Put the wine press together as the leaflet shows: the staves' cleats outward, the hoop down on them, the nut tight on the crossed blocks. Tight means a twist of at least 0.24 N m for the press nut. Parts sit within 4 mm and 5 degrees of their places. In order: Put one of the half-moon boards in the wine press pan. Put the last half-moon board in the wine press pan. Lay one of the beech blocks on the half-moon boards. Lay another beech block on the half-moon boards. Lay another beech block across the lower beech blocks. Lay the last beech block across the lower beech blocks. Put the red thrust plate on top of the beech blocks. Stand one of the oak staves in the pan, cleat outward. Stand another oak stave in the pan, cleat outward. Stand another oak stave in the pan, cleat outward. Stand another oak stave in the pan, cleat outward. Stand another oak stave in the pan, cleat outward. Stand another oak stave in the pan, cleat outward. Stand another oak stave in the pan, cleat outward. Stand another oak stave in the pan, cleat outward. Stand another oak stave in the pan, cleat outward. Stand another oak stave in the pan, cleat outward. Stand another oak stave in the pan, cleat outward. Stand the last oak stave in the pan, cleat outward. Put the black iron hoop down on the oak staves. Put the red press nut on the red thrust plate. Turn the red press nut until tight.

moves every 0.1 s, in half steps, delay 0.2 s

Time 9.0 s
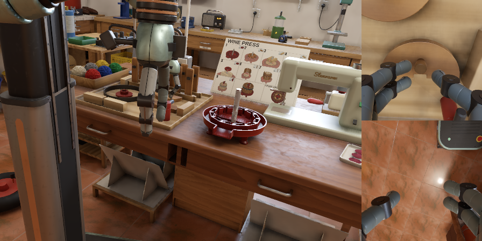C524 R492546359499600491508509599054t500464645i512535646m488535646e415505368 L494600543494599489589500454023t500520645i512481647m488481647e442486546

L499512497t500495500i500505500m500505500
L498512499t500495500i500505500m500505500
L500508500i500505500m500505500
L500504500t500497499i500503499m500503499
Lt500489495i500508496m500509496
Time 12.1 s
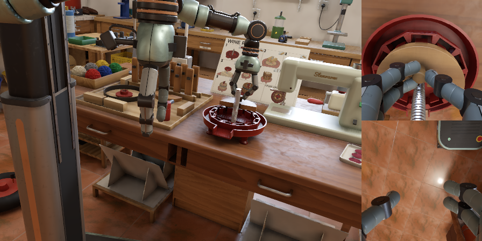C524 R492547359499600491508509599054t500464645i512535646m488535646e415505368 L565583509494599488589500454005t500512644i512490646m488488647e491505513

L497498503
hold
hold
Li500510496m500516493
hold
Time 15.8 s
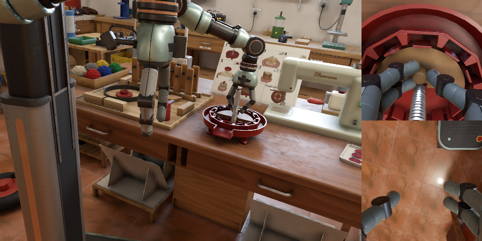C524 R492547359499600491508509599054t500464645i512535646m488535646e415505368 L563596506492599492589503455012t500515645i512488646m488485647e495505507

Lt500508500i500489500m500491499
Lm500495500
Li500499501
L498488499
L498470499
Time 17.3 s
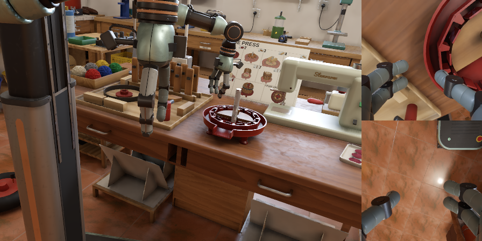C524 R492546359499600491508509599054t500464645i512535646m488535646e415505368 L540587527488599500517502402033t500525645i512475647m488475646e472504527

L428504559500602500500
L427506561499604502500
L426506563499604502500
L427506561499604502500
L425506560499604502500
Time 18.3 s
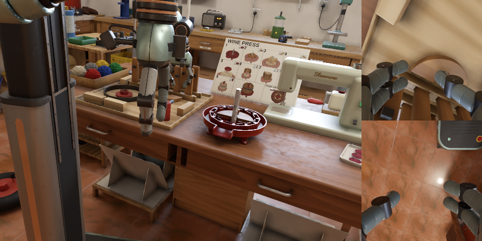C524 R492546359499600491508509599054t500464645i512535646m488535646e415505368 L503591560502599513401500516033t500525645i512475647m488475646e445478554

L454518539500536500500
L470518525502516501500
L486514510500506500500
L496506501500502500500
hold
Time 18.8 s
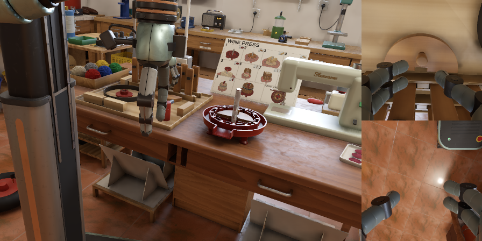C524 R491546359499600491508509599054t500464645i512535646m488535646e415505368 L492596570506599512412500547033t500525645i512475647m488475646e441474555

hold
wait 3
L501498496
hold
hold
hold
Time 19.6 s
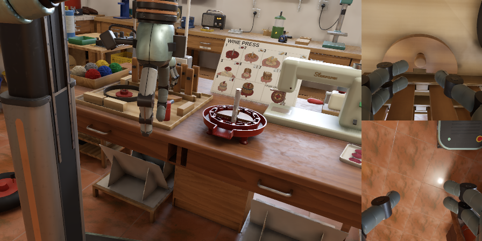C524 R492546359499600491508509599054t500464645i512535646m488535646e415505368 L492596570506599512412500547033t500525645i512475647m488475646e441475555

L499506497t500496501i500506500m500504501
L497516497
L495520496t500496500m500505500
L495518496t500495500i500506500m500506500
L497516497t500494500i500506500m500506500
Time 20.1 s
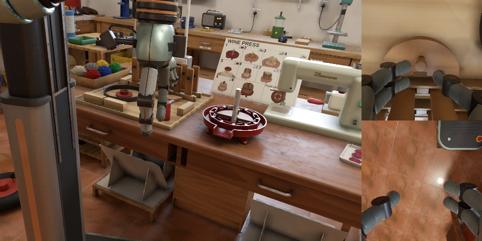C524 R492546359499600491508509599054t500464645i512535646m488535646e415505368 L492599569506599512412500547025t500522646i512481647m488478647e441478552

L499516497i500506500m500506500
L501514498t500495500i500506500m500506500
L501512498t500494500i500505500m500506500
L501508498t500499499i500501499m500501499
L498504499t500495498i500505498m500504498
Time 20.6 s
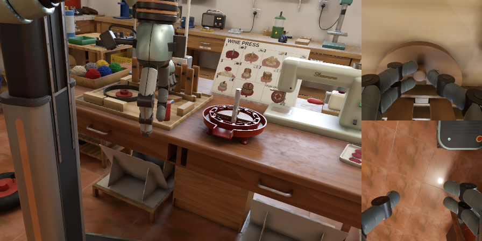C524 R492546359499600491508509599054t500464645i512535646m488535646e415505368 L492604569506599512412500547010t500515646i512488647m488486647e441483549

L498502499t500489494i500509496m500508496
L498498499t500483492i500513494m500513495
L500482500t500482491i500514494m500514494
L503466497t500482491i500514494m500515494
L518458479t500482491m500516493
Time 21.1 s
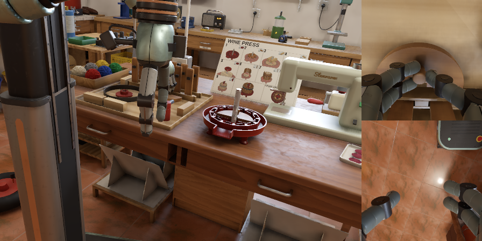C524 R492546359499600491508509599054t500464645i512535646m488535646e415505368 L491603569506599512412500547006t500512644i512491646m488487646e441482549

L534456459t500481491m500517493
L550458433
L558460408
L559466396
L556468386498498499500
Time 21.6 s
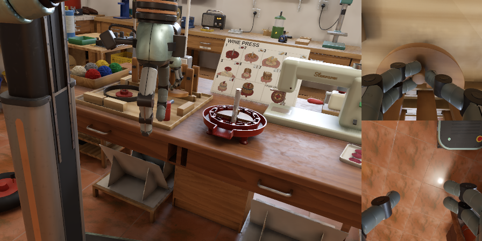C524 R492546359499600491508509599054t500464645i512535646m488535646e415505368 L501593556506599512412500547005t500511644i512491646m488487646e441478552

L552472385
L551474382500498500500
L550478386
L551480387
L556482386
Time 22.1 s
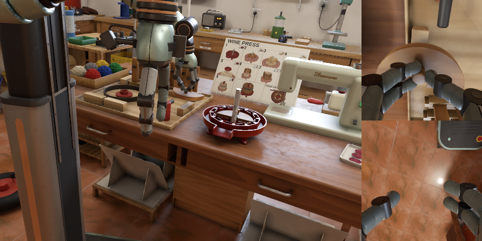C524 R492546359499600491508509599054t500464645i512535646m488535646e415505368 L515586526506599512411500546005t500511644i512491646m488487646e440496534

L561484390500498500500
L568486393
L576490400
L584494415
L588498432t500483491
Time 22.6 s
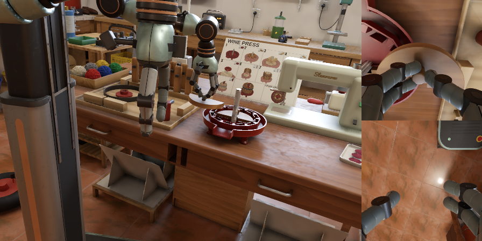C524 R492546358499600491508509599054t500464645i512535646m488535646e415505368 L532582497506599512411500545005t500511644i512491646m488487646e451511501

L581506459
L570510483
L544512503
L521512512
L505508508
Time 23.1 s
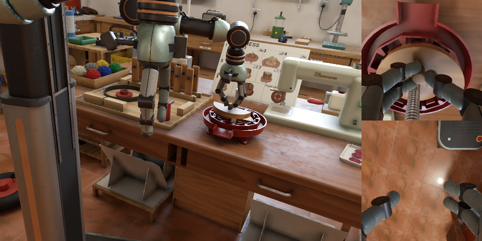C524 R492547358499600491508509599054t500464645i512535646m488535646e415505368 L552584487506599512411500545005t500511644i512491646m488487646e471513490

hold
hold
hold
hold
hold
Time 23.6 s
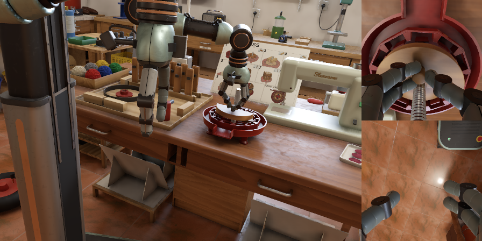C524 R492547358499600491508509599054t500464645i512535646m488535646e415505368 L553586487506599512411500545005t500511644i512491646m488487646e472513491

L497498503
hold
hold
hold
L499500504501498498500
L500502506499498496500
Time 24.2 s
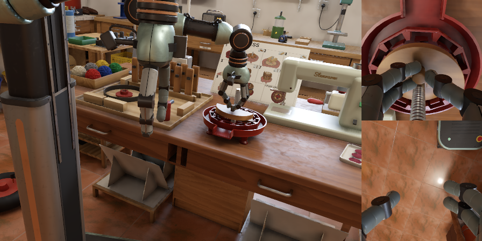C524 R492547358499600491508509599054t500464645i512535646m488535646e415505368 L553586488506599512411500545005t500511644i512491646m488487646e472513491

L500502506500498494500
L500502506500500494500
L497506503
L497508501
L498506499
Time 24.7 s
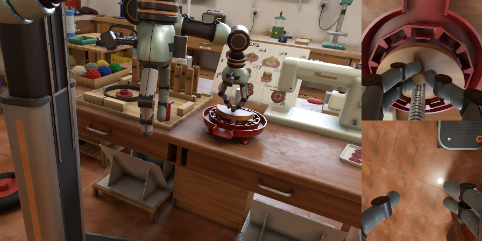C524 R492547359499600491508509599054t500464645i512535646m488535646e415505368 L553587489510599512410503544005t500511644i512491646m488487646e470513492

L500506500
L498510499
L498514499
L496516499i500512495m500518492
L497516497
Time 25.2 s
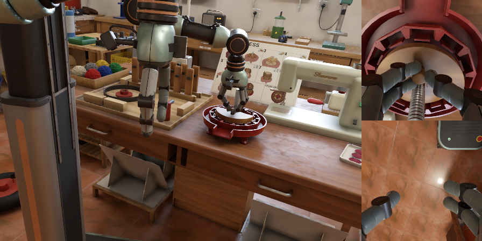C524 R492547358499600491508509599054t500464645i512535646m488535646e415505368 L553590489510599512410504544005t500511644i512491646m488487646e471513492

L497516497
L498516499
L499512502
L499508502
L499506502
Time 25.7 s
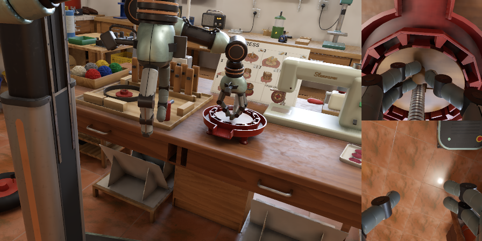C524 R492547358499600491508509599054t500464645i512535646m488535646e415505368 L553595489510599512411503544005t500511644i512491646m488487646e472513491

L497504501
L497502501
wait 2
Lt500491496i500506497m500509496
Lt500499500i500501500m500501500
Lt500501500i500498500m500499500
Lt500502500i500497500m500497500
Lt500503500i500496500m500496500
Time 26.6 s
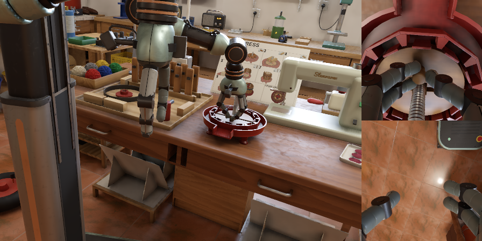C524 R492547358499600491508509599054t500464645i512535646m488535646e415505368 L553596489510599512411504544008t500513645i512490646m488486647e473513491

Lt500504499i500496500
Lt500503500i500496501m500498500
Lt500501500i500498500
L498492499t500501500i500497500
L498482499t500501501i500497500
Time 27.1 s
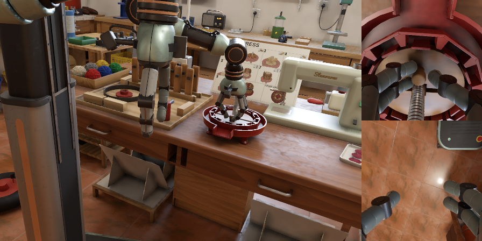C524 R492547358499600491508509599054t500464645i512535646m488535646e415505368 L553596489510599512411503544016t500517644i512485646m488482647e473513491

L498474499t500502501
L499470502
L499476502
Lt500501500
L498496499i500499500
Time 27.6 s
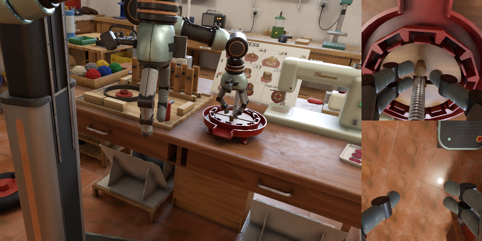C524 R492547358499600491508509599054t500464645i512535646m488535646e415505368 L553591489510599512411504544019t500518645i512483646m488482647e471513492

hold
hold
L481490506500504500500t500509500i500491500m500491500
L461484514497514501500t500517500i500483500m500483500
L435488532491544507500t500524500i500476500m500476500
L420496550487574512500t500527500i500473500m500473500
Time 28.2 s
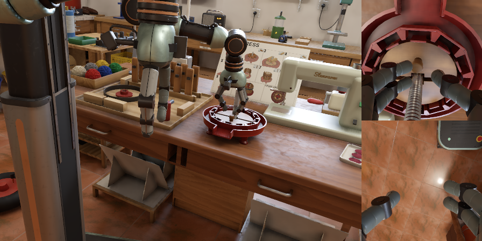C524 R492547358499600491508509599054t500464645i512535646m488535646e415505368 L549589490510599511413503549034t500526646i512475646m488475647e467513494

L419502565485590518500t500526500i500472500m500472500
L422506574488598521500t500521500i500478500m500478500
L431508579492600523500m500487499
L436510583495602526500
L443512582501600526500
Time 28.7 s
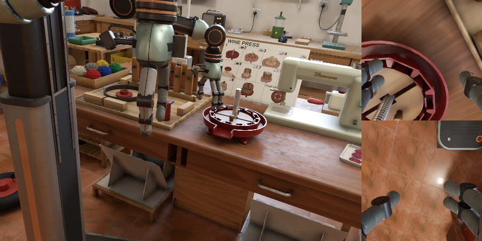C524 R492546359499600491508509599054t500464645i512535646m488535646e415505368 L529590507495600498475501597104t500561646i512440647m488440647e456508518

L446516585505598523500m500499500
L456520576507574517500
L464526564506550513500
L479526541504524506500
L489522524502508501500
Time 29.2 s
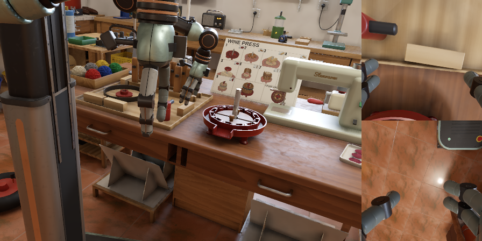C524 R492546359499600491508509599054t500464645i512535646m488535646e415505368 L516595528479597511547501588108t500563646i512438647m488438647e456504526

hold
L497502501
hold
hold
L501510498
L501522498
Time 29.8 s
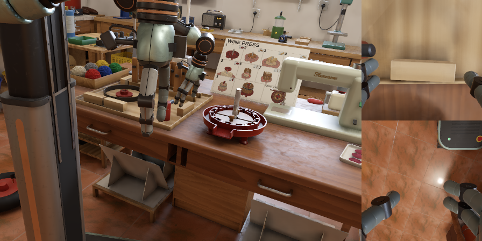C524 R492546359499600491508509599054t500464645i512535646m488535646e415505368 L515598532479597512550500586108t500563646i512438647m488438647e457504526

L501530498
L501530498
L501526498
L498518499
L498508499
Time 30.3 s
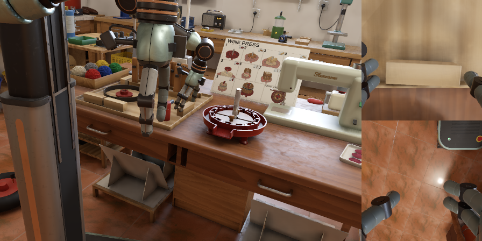C524 R492546359499600491508509599054t500464645i512535646m488535646e415505368 L515605532479597512550500587108t500563646i512438647m488438647e460506522

hold
hold
Lt500496500i500504500m500504500
Lt500495500i500505500m500505500
hold
Lt500497500i500505500m500505500
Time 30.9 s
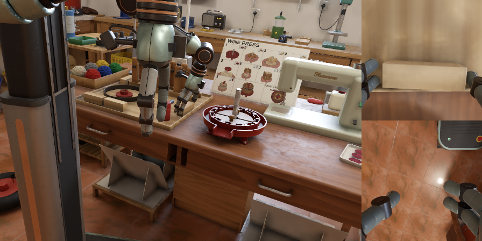C524 R492546359499600491508509599054t500464645i512535646m488535646e415505368 L515607531479597512550500587104t500561646i512440647m488440647e460507522

Li500505500m500505500
Lt500503500i500501500m500505500
Lt500497501i500503501m500503501
Lt500486501i500510501m500509501
Lt500475501i500518501m500515501
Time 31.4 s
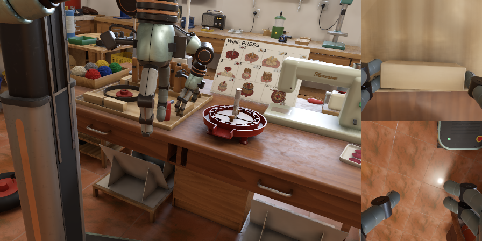C524 R492546359499600491508509599054t500464645i512535646m488535646e415505368 L515607531479597512550500587099t500560646i512444646m488445646e460507522

Lt500474499i500519500m500517500
L498496499t500474499i500521500m500520500
L498480499
L500462500
L502450501
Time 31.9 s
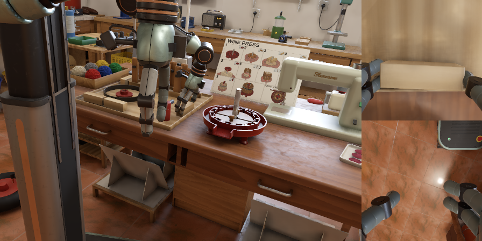C524 R492547359499600491508509599054t500464645i512535646m488535646e415505368 L515605531479597512550500587094t500556646i512445647m488445647e459506522

L508446501
L535452504
L564464504
L596468505
L613470500
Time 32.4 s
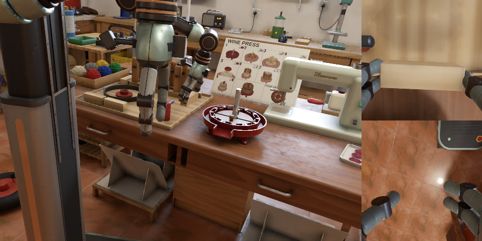C524 R491546359499600491508509599054t500464645i512535646m488535646e415505368 L522593532479597512550500587094t500556646i512445647m488445647e462504527

L620470492500498500500
L616470484500496500500
L615470476
L612472466502498501500
L609474450501496498500
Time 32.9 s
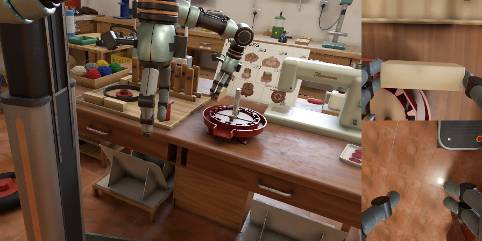C524 R492546359499600491508509599054t500464645i512535646m488535646e415505368 L553586530478597511548501588094t500556646i512445647m488445647e490504517

L596480435501496498500
L575486414501496498500
L546492402
L509506399
L479516405
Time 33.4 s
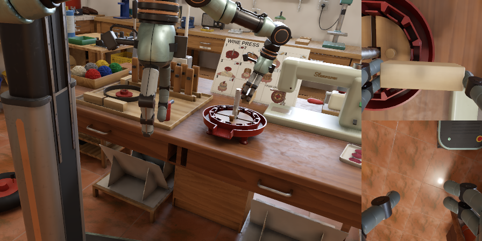C524 R492547359499600491508509599054t500464645i512535646m488535646e415505368 L576582510478597511546500589094t500556646i512445647m488445647e515494500

L456522427500498500500
L452520455
L458518476
L470512489
L486504497
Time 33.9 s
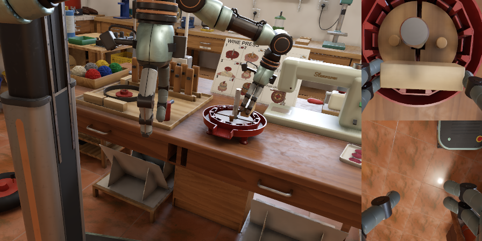C524 R492547358499600491508509599054t500464645i512535646m488535646e415505368 L567587493478597511545500589094t500556646i512445647m488445647e506502492

hold
hold
hold
L494510504
L493520508503500499500
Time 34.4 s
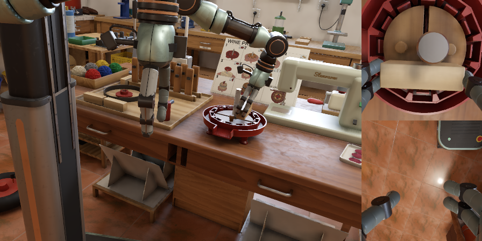C524 R492547358499600491508509599054t500464645i512535646m488535646e415505368 L566588493478597511545500589094t500556646i512445647m488445647e505503492

L494524506
L497520503
L497512501
hold
hold
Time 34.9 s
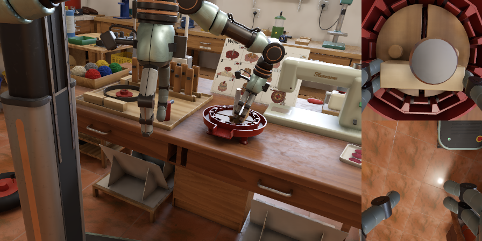C524 R492547358499600491508509599054t500464645i512535646m488535646e415505368 L565594494478597512545499589094t500556646i512445647m488445647e506501491

Lt500481500i500516500m500515500
Lt500494500i500505500m500505500
Lt500501500i500499500m500499500
Lt500502500i500498500m500498500
Lt500503500i500497500m500497500
Lt500503500i500496500m500496500
Lt500505500i500495500m500495500
Lt500503500
hold
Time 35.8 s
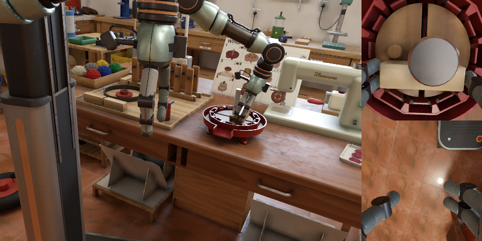C524 R492547358499600491508509599054t500464645i512535646m488535646e415505368 L565594494478597512545499589104t500562646i512440647m488440647e506502491

hold
L498496499
L498480499
L497462501
L492454505
L481458512500498500500
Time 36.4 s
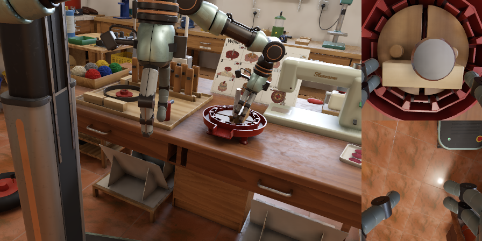C524 R492547358499600491508509599054t500464645i512535646m488535646e415505368 L565590494479597512545499589108t500563646i512438647m488438647e504503492

L456470529500492500500
L430484547500478500500
L413494560499448502500
L406500566499420502500
L401504573500406500500
